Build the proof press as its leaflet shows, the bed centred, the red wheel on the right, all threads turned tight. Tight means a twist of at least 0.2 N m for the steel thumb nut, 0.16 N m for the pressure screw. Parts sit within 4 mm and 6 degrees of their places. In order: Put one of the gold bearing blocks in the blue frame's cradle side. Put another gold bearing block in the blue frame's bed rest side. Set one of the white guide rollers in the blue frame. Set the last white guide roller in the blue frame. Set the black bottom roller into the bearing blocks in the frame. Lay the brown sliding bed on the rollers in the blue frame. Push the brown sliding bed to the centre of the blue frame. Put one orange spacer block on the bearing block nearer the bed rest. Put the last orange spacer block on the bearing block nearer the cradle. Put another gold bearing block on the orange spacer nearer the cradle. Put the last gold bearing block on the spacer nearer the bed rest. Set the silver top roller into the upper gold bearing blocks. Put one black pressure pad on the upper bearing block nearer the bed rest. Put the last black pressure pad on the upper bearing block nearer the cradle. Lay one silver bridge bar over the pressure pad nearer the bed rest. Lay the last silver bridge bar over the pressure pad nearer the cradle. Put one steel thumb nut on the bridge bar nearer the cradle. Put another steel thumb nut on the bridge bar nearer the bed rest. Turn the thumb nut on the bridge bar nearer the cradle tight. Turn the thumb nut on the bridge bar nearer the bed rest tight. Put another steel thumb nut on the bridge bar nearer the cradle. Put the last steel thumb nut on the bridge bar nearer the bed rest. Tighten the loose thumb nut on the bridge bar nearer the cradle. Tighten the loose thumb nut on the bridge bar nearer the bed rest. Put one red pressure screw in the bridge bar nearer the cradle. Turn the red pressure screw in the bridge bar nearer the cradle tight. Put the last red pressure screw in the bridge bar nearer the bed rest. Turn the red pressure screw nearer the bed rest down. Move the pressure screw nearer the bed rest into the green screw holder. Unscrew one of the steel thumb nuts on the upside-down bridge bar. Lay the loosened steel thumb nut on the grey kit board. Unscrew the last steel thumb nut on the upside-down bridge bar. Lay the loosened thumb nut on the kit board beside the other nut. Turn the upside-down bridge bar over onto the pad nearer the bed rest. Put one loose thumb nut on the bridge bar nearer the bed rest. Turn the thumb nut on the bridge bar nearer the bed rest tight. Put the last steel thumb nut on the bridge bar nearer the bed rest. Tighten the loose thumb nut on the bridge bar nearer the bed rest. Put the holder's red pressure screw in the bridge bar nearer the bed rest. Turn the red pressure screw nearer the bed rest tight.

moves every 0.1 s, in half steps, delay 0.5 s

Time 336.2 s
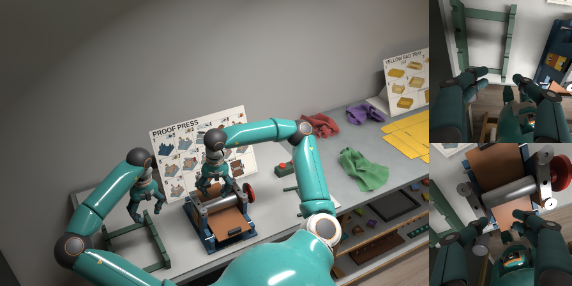C539 R504746486500600500600500510041t500470645i512528647m488529646e572698506 L446745459500600500587500550041t500530645i512471647m488471647e414704395

R583506586500536500500
R583506586500536500500
R583508586501536498500e554516484
R582508585501536498500e545512484
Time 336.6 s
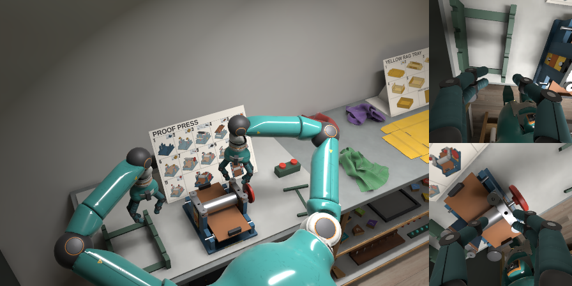C539 R523748505499600499598501482042t500470645i512529647m488529646e594702507 L446745459500600500587500550041t500530645i512471647m488471647e414704395

R582506585502536501500
R583510586502536501500
R582520583501538498500
R578532579501540498500
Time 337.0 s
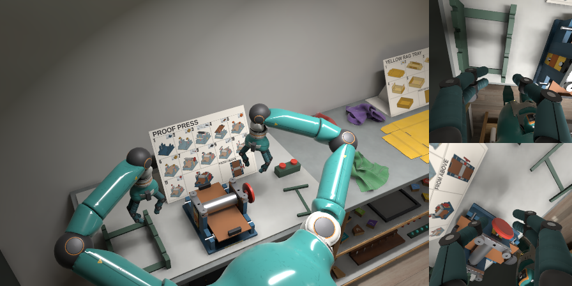C539 R541749524499600499589500455042t500470645i512529647m488529646e610708505 L446745459500600500587500550041t500530645i512471647m488471647e414704395

R563560567500544500500
R545582550500542500500
R525580527503530499500
R507562508503516499500
